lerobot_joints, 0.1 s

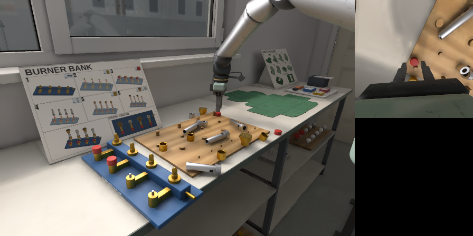R joints 74 62 -15 70 17 50 -52, 123 -642 50, 0 0 -100, 64 77 0, 38. Torso joints 544. Base. Camera 655 156 358, -35 -86 -36, -93 37 1
{"j1.pos": 74.4, "j2.pos": 62.4, "j3.pos": -14.7, "j4.pos": 69.9, "j5.pos": 16.9, "j6.pos": 49.8, "j7.pos": -52.4, "grip.pos": 35, "t1.pos": 543.6, "forward.pos": 0.0, "left.pos": 0.0, "turn_left.pos": 0.0}

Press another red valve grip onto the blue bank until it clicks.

{"j1.pos": 74.4, "j2.pos": 63.5, "j3.pos": -14.5, "j4.pos": 69.7, "j5.pos": 17.0, "j6.pos": 48.9, "j7.pos": -52.4, "grip.pos": 35, "t1.pos": 543.6, "forward.pos": 0.0, "left.pos": 0.0, "turn_left.pos": 0.0}
